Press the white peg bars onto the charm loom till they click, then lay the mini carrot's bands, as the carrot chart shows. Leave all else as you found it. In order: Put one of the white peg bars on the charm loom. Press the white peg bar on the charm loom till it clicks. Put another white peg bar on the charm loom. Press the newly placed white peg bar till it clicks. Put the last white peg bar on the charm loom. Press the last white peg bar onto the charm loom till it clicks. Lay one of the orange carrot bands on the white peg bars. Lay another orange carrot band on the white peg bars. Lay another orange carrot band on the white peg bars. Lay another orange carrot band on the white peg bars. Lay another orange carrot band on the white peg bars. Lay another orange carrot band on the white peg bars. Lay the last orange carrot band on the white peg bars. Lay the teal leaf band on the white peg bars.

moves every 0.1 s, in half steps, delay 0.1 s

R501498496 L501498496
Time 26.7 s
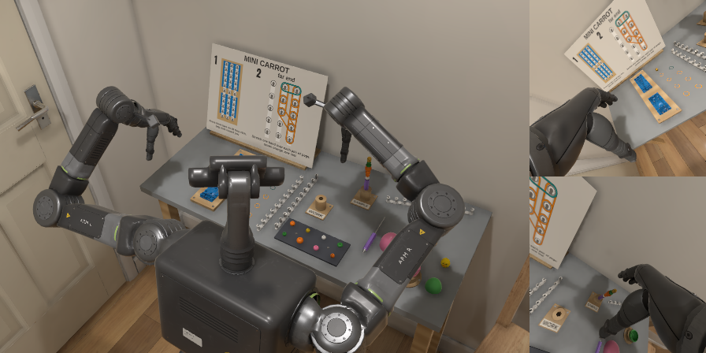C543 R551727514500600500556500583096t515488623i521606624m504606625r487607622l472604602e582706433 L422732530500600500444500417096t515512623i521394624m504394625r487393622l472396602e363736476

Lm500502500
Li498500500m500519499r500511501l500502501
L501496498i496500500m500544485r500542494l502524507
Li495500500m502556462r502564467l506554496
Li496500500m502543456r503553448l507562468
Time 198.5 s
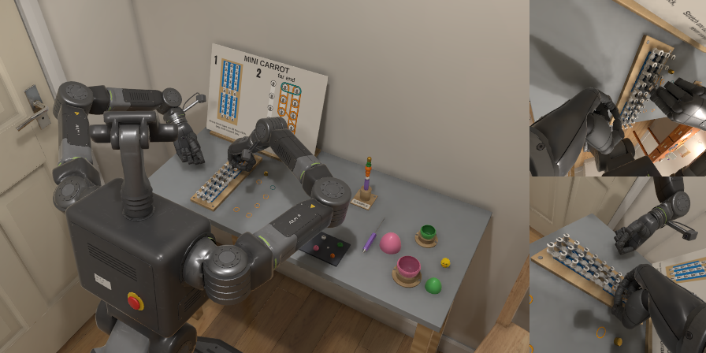C543 R472777551497600502416497555000t517541607i519551608m507545563r490543556l478541551e531734470 L441767553541505409490401490000t517460606i520449608m506456568r490458560l478460555e359708551

hold
hold
hold
hold
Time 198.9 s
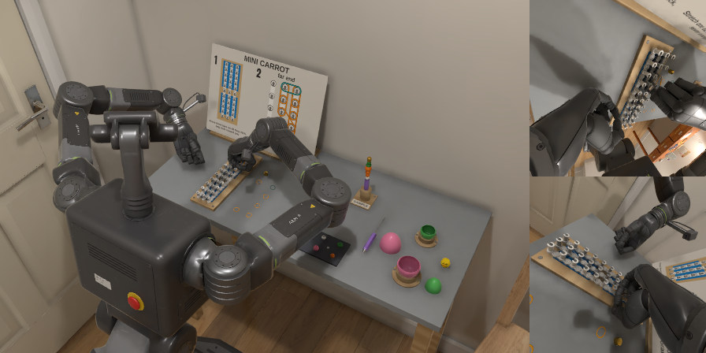C543 R472777551497600502416497555000t517541607i519551608m507545563r490543556l478541551e531734470 L441767552541505409490401490000t517460606i520449608m506456568r490458560l478460555e359708551

hold
hold
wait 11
R500498492t502509495i502491494
R505498491t502510494i502490493
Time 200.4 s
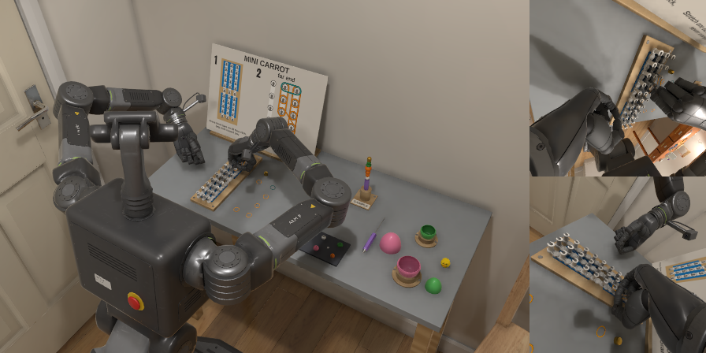C543 R472777551497600502416497555000t517541607i519551608m507545563r490543556l478541551e531734470 L441767552541505409490401490000t517460606i520449608m506456568r490458560l478460555e359708551

R505496489
R505494489
R505492491
R502490494
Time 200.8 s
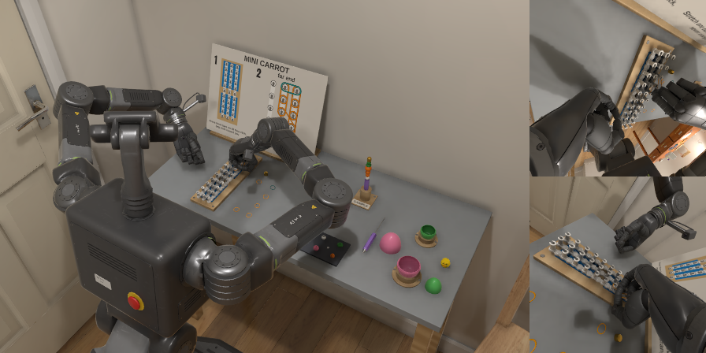C543 R473777550497600502416496555000t517541607i520551608m507545563r490543556l478541551e532734469 L441767553541505409490401490000t517460606i520449608m506456568r490458560l478460555e359708551

R497490497
R492492498
R490494499
R488496499
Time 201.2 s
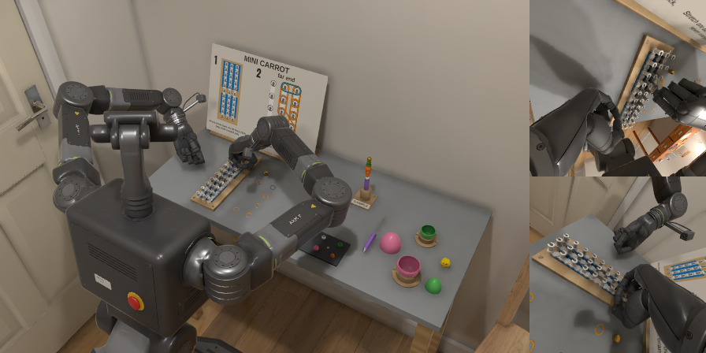C543 R473776551497600502416497555000t517541607i520551608m507545563r490543556l478541551e532734470 L441767553541505409490401490000t517460606i520449608m506456568r490458560l478460555e359708551

R485496500
R485496500
R483496502
R485496500
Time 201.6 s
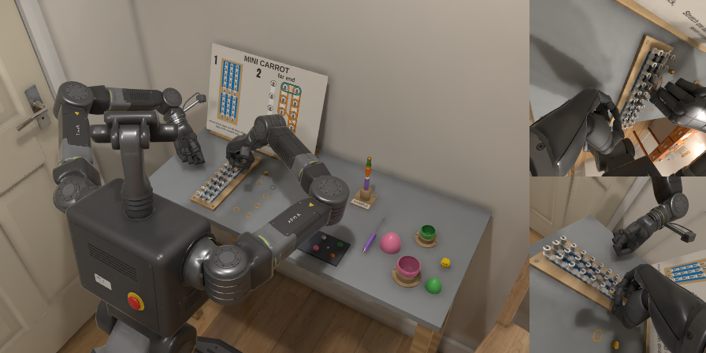C543 R471776552497600502416497555000t517541607i520550608m507545563r490543556l478541551e530734471 L441767552541505409490401490000t517460606i520449608m506456568r490458560l478460555e359708551

R487498501
R490498499
R492500498
R499504498t501507496i501493496
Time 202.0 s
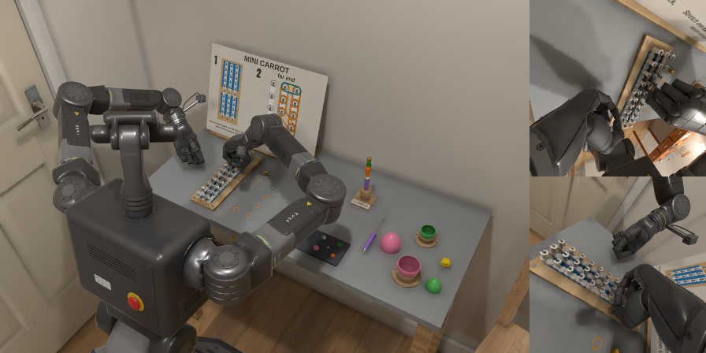C543 R468776552497600502416497554000t517541607i520550608m507545563r490543556l478541551e529734472 L441767552541505409490401490000t517460606i520449608m506456568r490458560l478460555e359708551

Rt501504497i500495497
R503504497i501495497
R502504499t501505497i501494497
R501506498i501495497
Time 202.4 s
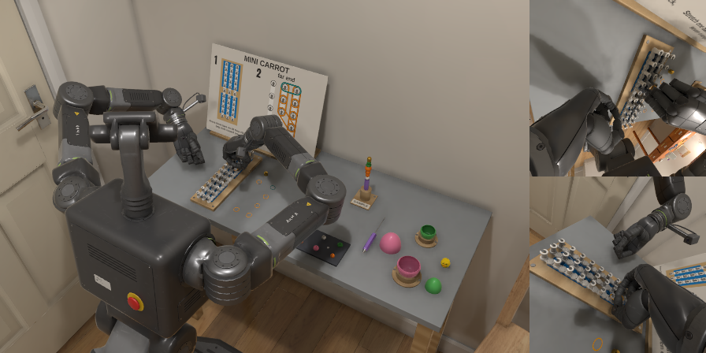C543 R468777552497600502416496554000t517541606i520550607m507545563r490543556l478541551e528734472 L441767552541505409490401490000t517460606i520449608m506456568r490458560l478460555e359709551

Rt501506497i501494497
Rt501507497
Rt501508496i501493496
Rt501509495i500492495
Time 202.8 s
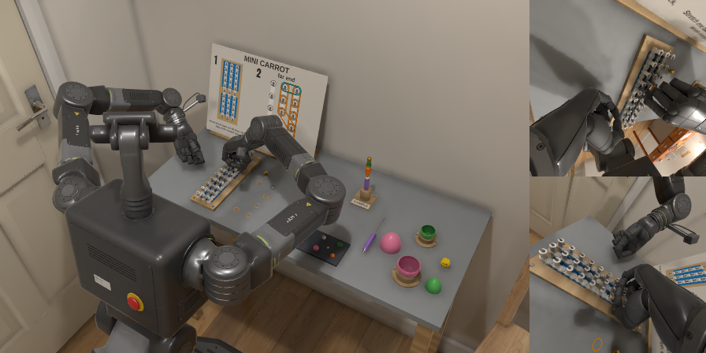C543 R468777553497600502416496555000t517541606i521550607m507545563r490543556l478541551e528734473 L441767552541505409490401490000t517460606i520449608m506456568r490458560l478460555e360709551

Rt501510495i500491495
R501504496t502510495
Ri501491495
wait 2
R502498499t502508496i501493496
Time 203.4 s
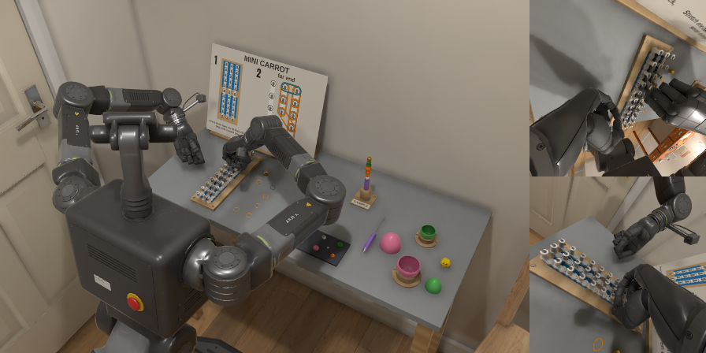C543 R468777552497600502416496554000t517541606i520549607m507545563r490543556l478541551e528735473 L441767552541505409490401490000t517460606i520449608m506456568r490458560l478460555e360709551

R502492499t502506497i501494497
R501484498t502505498i501495498e501486502
R499480496t501503499i500497499m500500501r500500501l501500501
R501478496500502500500m500499503r500499502l501499502
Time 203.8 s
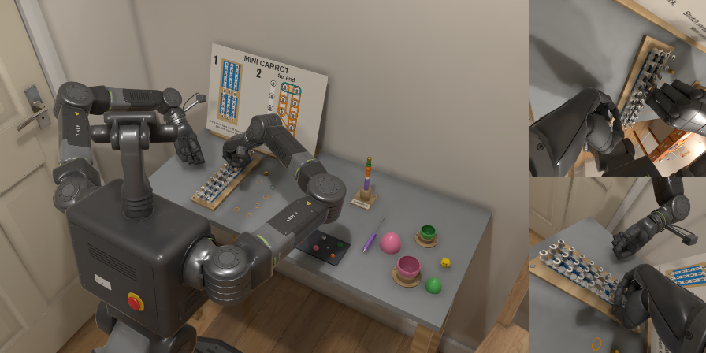C543 R468775552497600502416497554000t517540606i521550608m507545563r490543556l478541551e528734473 L441767553541505409490401490000t517460606i520449608m506456568r490458560l478460555e359709551

R502482499500504500500m500499504r500499503
R502486501500512500500r500499503l501499502
R504494501500522500500m500500502l500500502
R506496502500532500500m500500502r500500502l500500502
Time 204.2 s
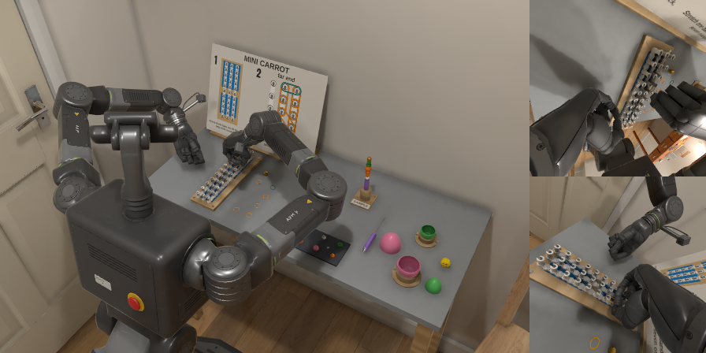C543 R469773553497600502419497559000t517540607i519550608m507544566r490542559l479540553e529731473 L441767552541505409490401490000t517460606i520449608m506456568r490458560l478460555e359709551

R506498502500538500500
R507496504500540500500m500500502
R507496504500540500500i501497498r500499501
R507496504500540500500l501499501e501474498
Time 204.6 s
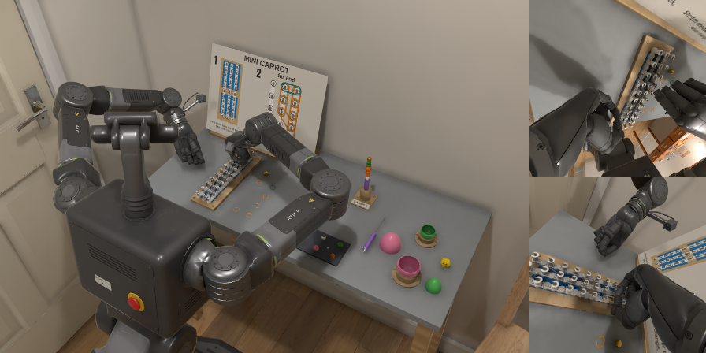C543 R470772554498600502437497578000t517540607i519550608m507544568r490542561l478540555e531728471 L441767552541505409490401490000t517460606i520449608m506456568r490458560l478460555e359709551

R505498504500542500500e498472501
R507496504500542500500m500500501
R505498504500540500500
R507496504500540500500r500500501
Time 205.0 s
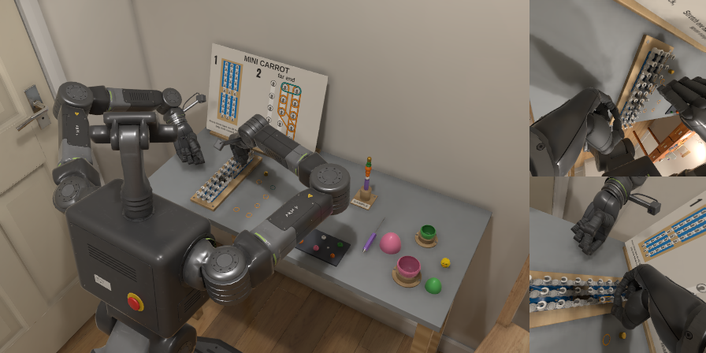C543 R471772555498600502461497592000t517540607i520550608m507544569r490541561l479539556e531723470 L441767552541505409490401490000t517460606i520449608m506456568r490458560l478460555e359709551

R505498504498540499500
R507496504498542499500
R507496504500542500500
R507496504500542500500e484488514
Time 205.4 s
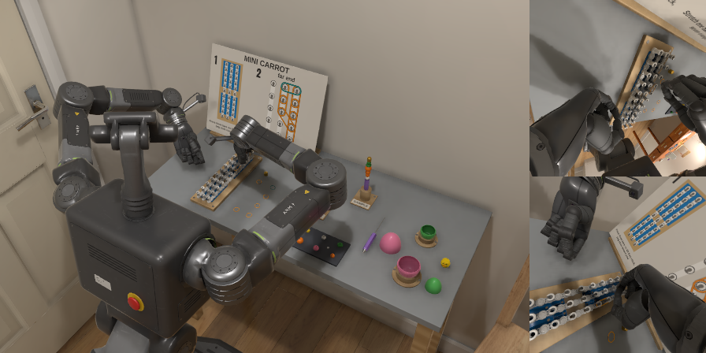C543 R473772556499600502489498599000t517540607i520550608m507544570r490541562l479539556e530721472 L441767552541505409490401490000t517460606i520449608m506456568r490458560l478460555e359709551

R507498504500542500500e478486519
R507498504498540499500
R507498504498540499500
R507496504498540499500
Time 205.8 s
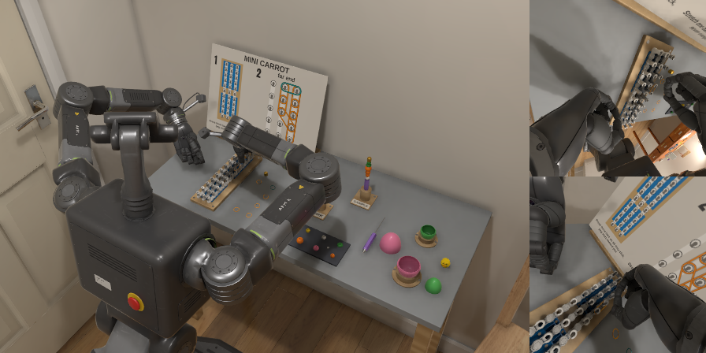C543 R474772558499600501517499599000t517540607i520550608m507544570r490541562l479539556e526718475 L441767552541505409490401490000t517460606i520449608m506456568r490458560l478460555e359709551

R507496504500542500500
R507496504501542498500
R507498504501542498500
R507496504498540499500e467492522
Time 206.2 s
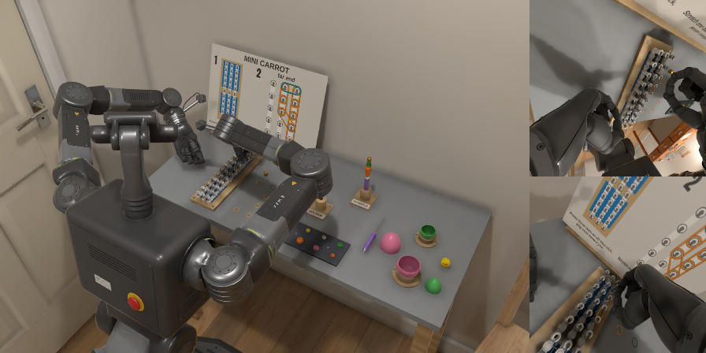C543 R475772559500600501544499590000t517540607i520550608m507544570r490541562l479539556e521718479 L441767552541505409490401490000t517460606i520449608m506456568r490458560l478460555e359709551

R507498504498538499500e467492520
R505496504500532500500
R504498501500526500500
R502498499500516500500
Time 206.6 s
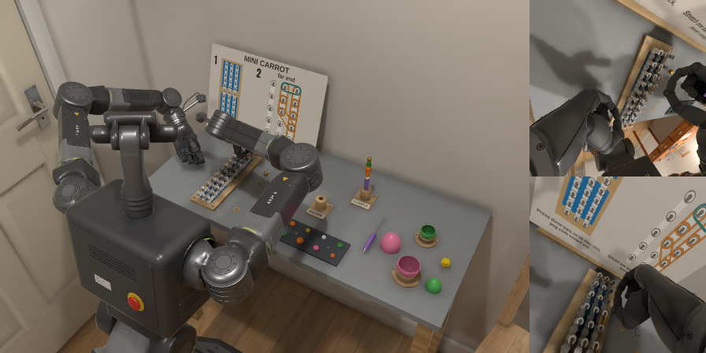C543 R476772560500600501565500576000t517540607i520550608m507544570r490541562l479539556e515716482 L441767552541505409490401490000t517460606i520449608m506456568r490458560l478460555e359709551

R501498498
Li500501499
hold
hold
R508498488500506500500
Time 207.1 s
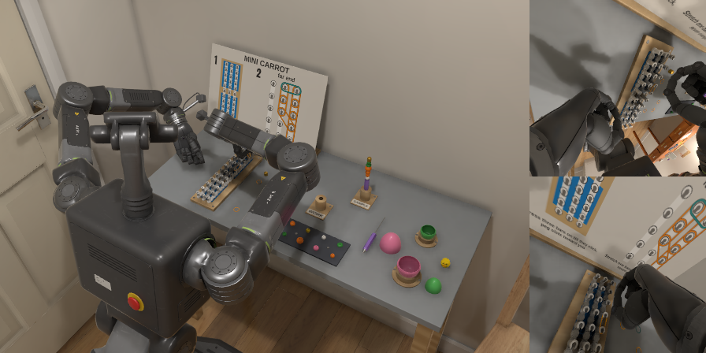C543 R477772560500600500568500573000t517540607i520550608m507544570r490541562l479539556e514717483 L441767552541505409490401490000t517460606i520448608m506456568r490458560l478460555e359709551

R515498477500512500500
R521496470500514500500 Li500502499
R519496470500516500500
R517498469500518500500
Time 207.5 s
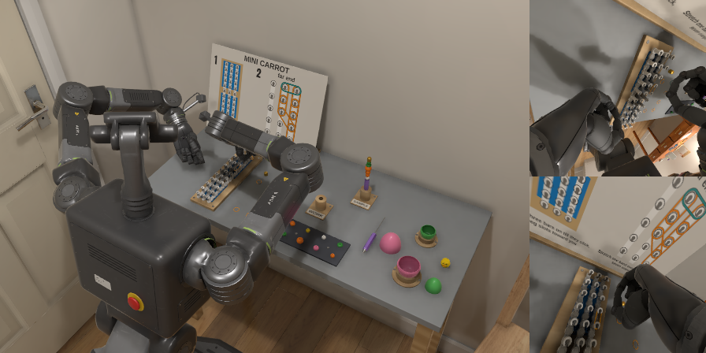C543 R479772557500600500574500568000t517540607i520550608m507544570r490541562l479539556e516717482 L441767552541505409490401490000t517460606i520448607m506456568r490458560l478460555e359709551

R512502466500520500500
R504506455501526498500
R498510448501532498500e495500503
R493510442501538496500e490500506
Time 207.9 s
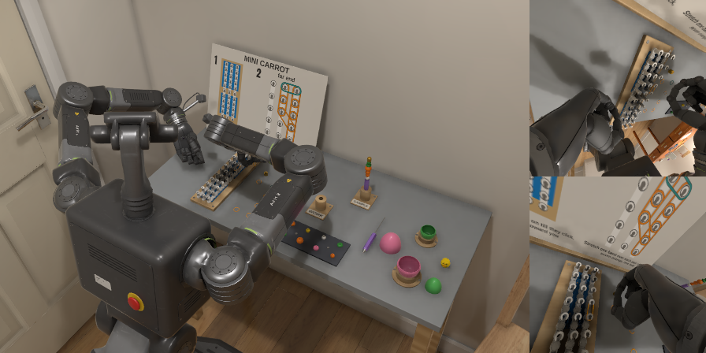C543 R481773549501600501583499555000t517540607i520550608m507544570r490541562l479539556e518717481 L441767552541505409490401490000t517460606i519448607m506456568r490458560l478460555e359709551

R493510442501538496500e488492507
R493512442501538498500e485486508
R494512446501536498500e483480508
R495514459499532498500e479480509
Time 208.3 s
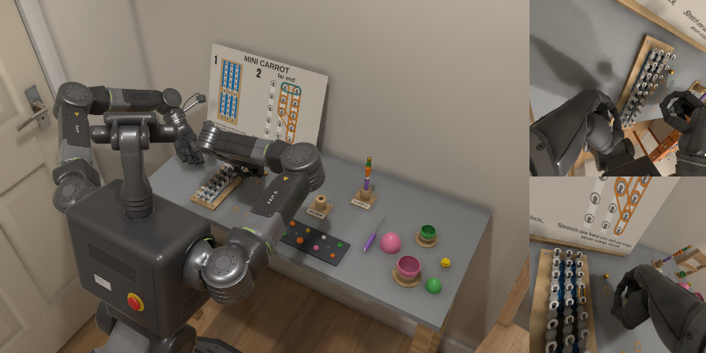C543 R480775538503600502595497532000t517540607i520550608m507544570r490541562l479539556e516715482 L441767552541505409490401490000t517460606i519448607m506456568r490458560l478460555e359709551

R495520472498526499500e476482510
R498528485500520500500e479484509
R502528494500516500500
R502516499
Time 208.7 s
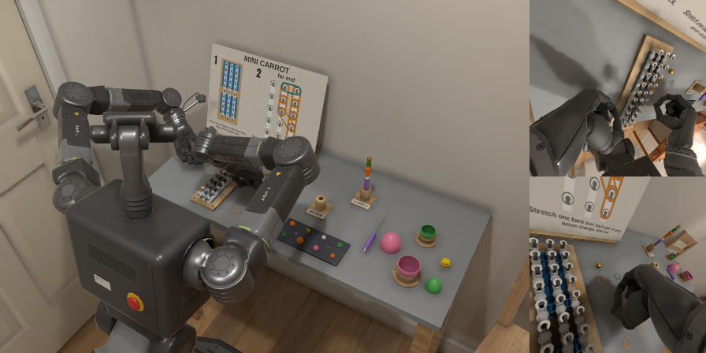C543 R479780534504600501599496515000t517540607i520550608m507544570r490541562l479539556e513712483 L441767552541505409490401490000t517460606i519448607m506456568r490458560l478460555e359709551

R501506498
R501498496500500500500
hold
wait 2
R501500498500492500500
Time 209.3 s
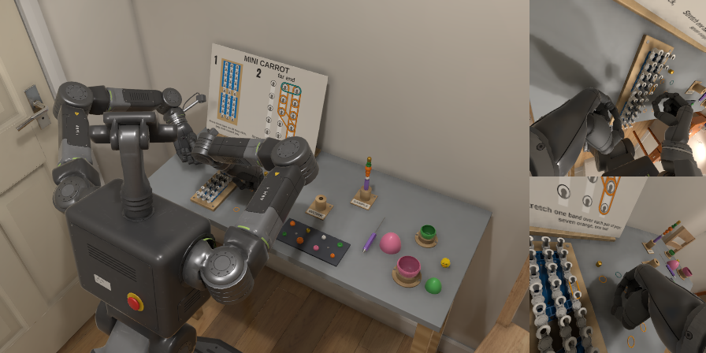C543 R479782534504600500599496512000t517540607i520550608m507544570r490541562l479539556e512712484 L441767552541505409490401490000t517460606i519448607m506456568r490458560l478460555e359709551

R501500498500482500500
R501502496500470500500
R501502498500464500500
R503502497500460500500
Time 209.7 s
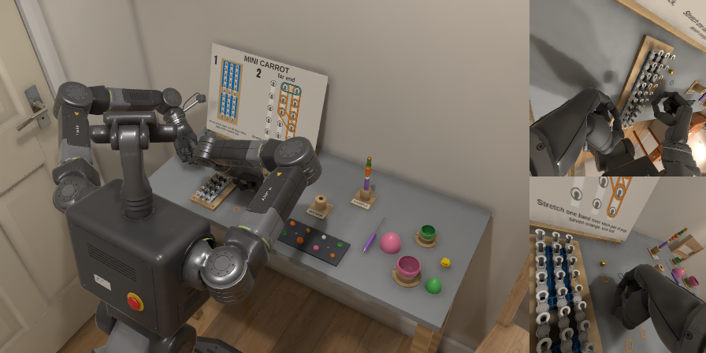C543 R479782534504600501596496526000t517540607i520550608m507544570r490541562l479539556e513712483 L441767552541505409490401490000t517460606i519448607m506456568r490458560l478460555e359709551

R502502499502460501500e524486482
R503502497502460501500
R501502498500460500500
R501502496500460500500
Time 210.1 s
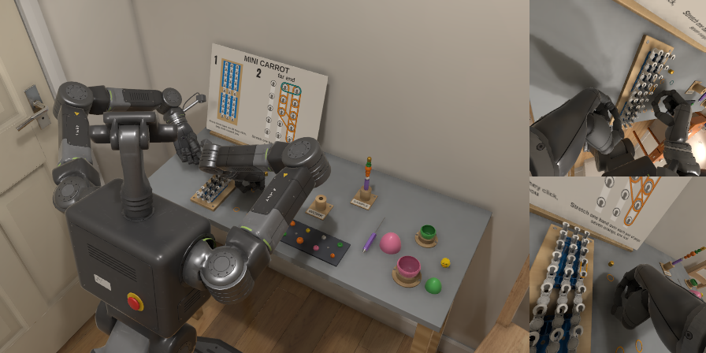C543 R480783534503600502586496552000t517540607i520550608m507544570r490541562l479539556e518710479 L441767552541505409490401490000t517460606i519448607m506456568r490458560l478460555e359709551

R501502498500462500500
R503502497500470500500
R503502497500478500500
R501504498
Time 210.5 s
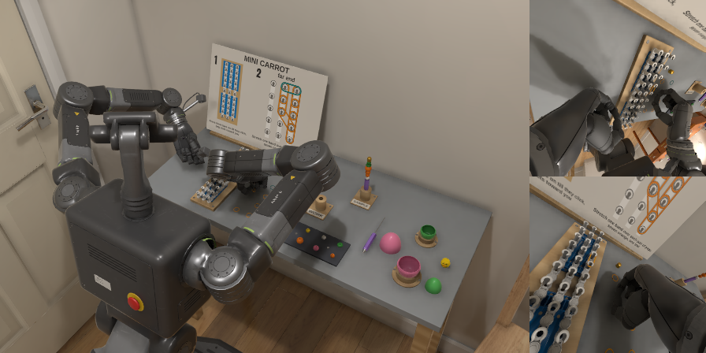C543 R480784534503600502571496570000t517540607i520550608m507544570r490541562l479539556e523709475 L441767552541505409490401490000t517460606i519448607m506456568r490458560l478460555e359709551

R501506498501494502500
hold
R501502498
hold
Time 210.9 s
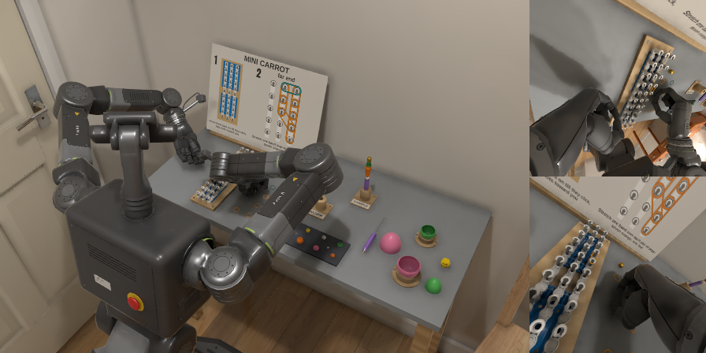C543 R480785534502600503568496573000t517540607i520550608m507544570r490541562l479539556e525710474 L441767552541505409490401490000t517460606i519448607m506456568r490458560l478460555e359709551

R499498498
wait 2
Rt501503498i500498498
Rt501500499i500501499m500500501r500500501l500500501
Rt501495501i499507500m500500503r500500502l500500502
Rt500491501i498512500m500500504l500500503
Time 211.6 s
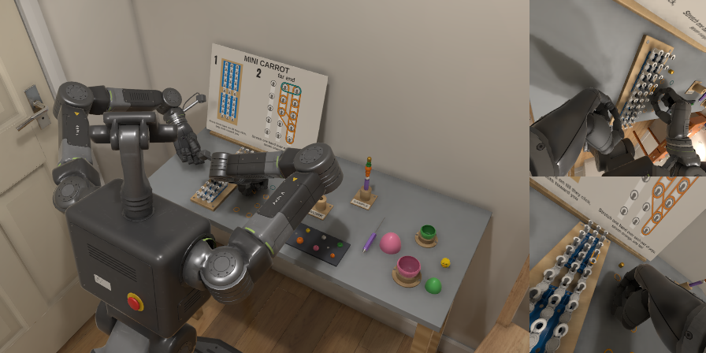C543 R480785534502600503568496573000t518540606i520551608m507544570r491541563l479539556e525710474 L441767552541505409490401490000t517460606i519448607m506456568r490458560l478460555e359709551

Rt500491501i499511500r499500502l500500502
Ri499507500r499500502l500500502
Rt500498499
hold
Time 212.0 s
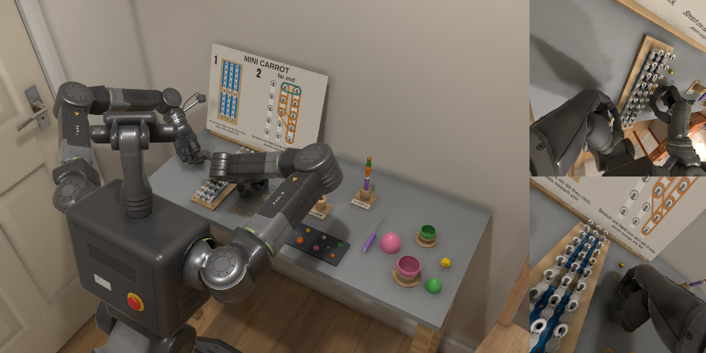C543 R480785534502600503568496573008t518531607i518563608m507544574r490541566l479539560e525710474 L441767552541505409490401490000t517460606i519448607m506456568r490458560l478460555e359709551

hold
Ri500499500
R501496498
hold
R501494498
R501488496
R501478496
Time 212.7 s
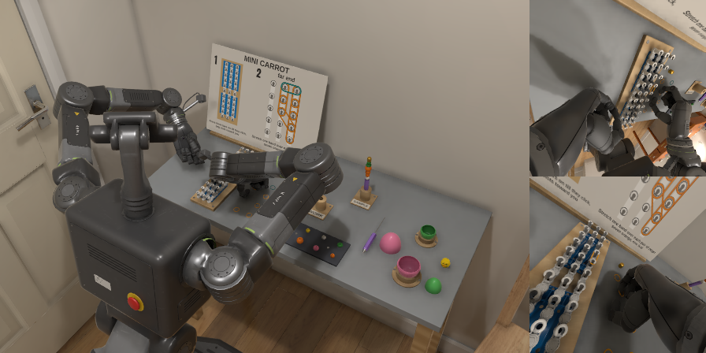C543 R480785534502600503568496573007t518531606i518562608m507544574r490541566l479539560e525710474 L441767552541505409490401490000t517460606i519448607m506456568r490458560l478460555e359709551

R501470498e497480497
R501470498
R501478498
hold
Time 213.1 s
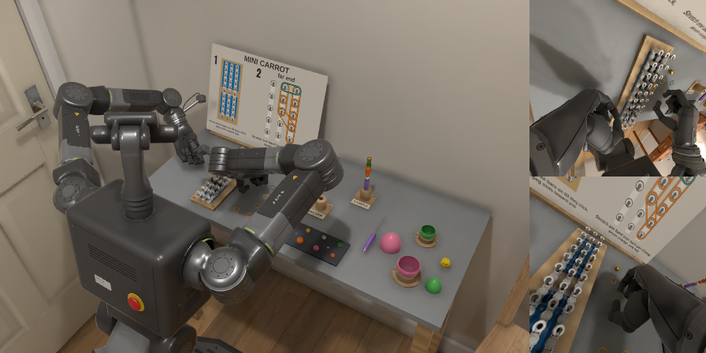C543 R480780534502600503568496573007t518531606i518562608m507544574r490541566l479539560e525707473 L441767552541505409490401490000t517460606i519448607m506456568r490458560l478460555e359709551

hold
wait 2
R496478499505504505500t499494501i499506500
R489454501509508513500t499490500i498511500
R480434505515512521500t498486502i498516501
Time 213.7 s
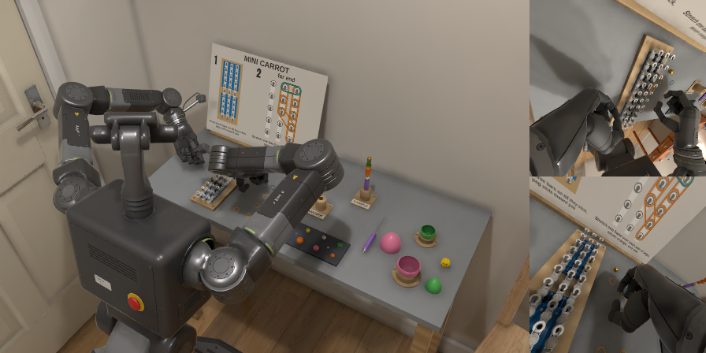C543 R480779534501600504569497573008t518530607i518563608m507544574r490541566l479539560e525706473 L441767552541505409490401490000t517460606i519448607m506456568r490458560l478460555e359709551

R471430508518516524500t497486508i498517509e503478488
R459442514525518523500t497484514i499513513
R448458517527520522500
R441476519527520522500t499494506i500504505
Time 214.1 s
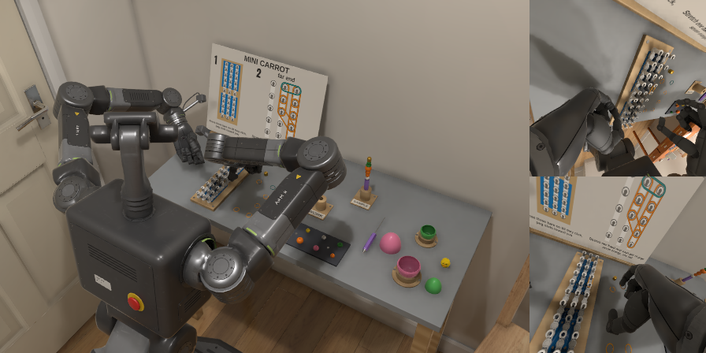C543 R474766537488598517576498565036t515513615i515584616m507544574r490541566l479539560e526702471 L441767552541505409490401490000t517460606i519448607m506456568r490458560l478460555e359709551

R440480521528520520500t499499501
R440482521530520519500
R441482517528520518500t502499500e460508532
R448484515524516517500t502499500
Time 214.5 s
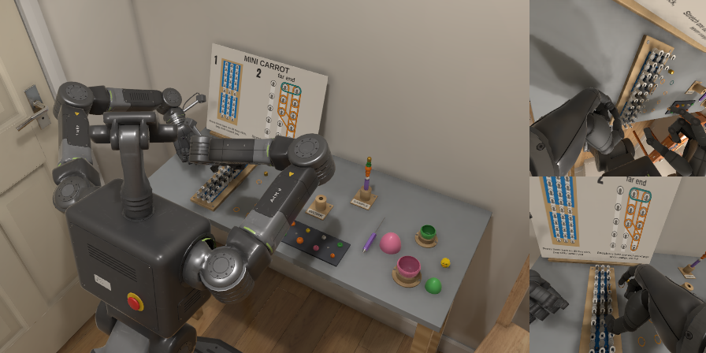C543 R461761542478590537585498553044t513507621i515587621m507544574r490541566l479539560e520705476 L441767552541505409490401490000t517460606i519448607m506456568r490458560l478460555e359709551

R461486512519512514500
R478492506
hold
R501498498502500501500
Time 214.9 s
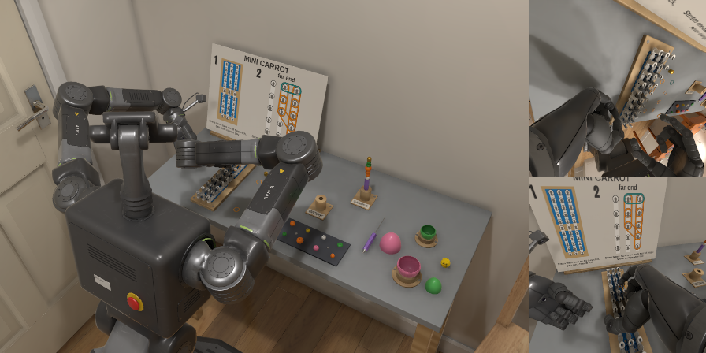C543 R453759545474582551589500545045t515506621i515587621m507544574r490541566l479539560e514706481 L441767552541505409490401490000t517460606i519448607m506456568r490458560l478460555e359709551

hold
hold
hold
hold
R501494498498504508500 L498480499t501500500i500500499m500500501r500500501
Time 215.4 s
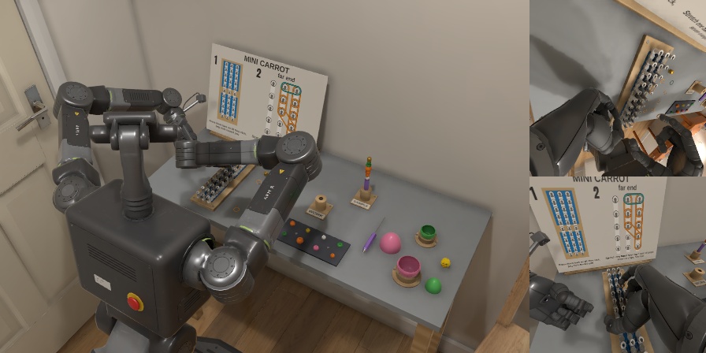C543 R453759545474582551589500545045t515506621i515587621m507544574r490541566l479539560e514706481 L441767552541505409490401490000t517460606i519448607m506456568r490458560l478460555e360709551

R501492502495508517500 L496464501t500504500i499495500m500500502r500500502l501500502
R505488505493512527500 L494454500t500509502i499489500l500500502
R506484508493514531500 L494458500t500510501i498488501m500500502r500500502
R506484508492514535500 L496470499i499491501m500500502r500500502l500500502
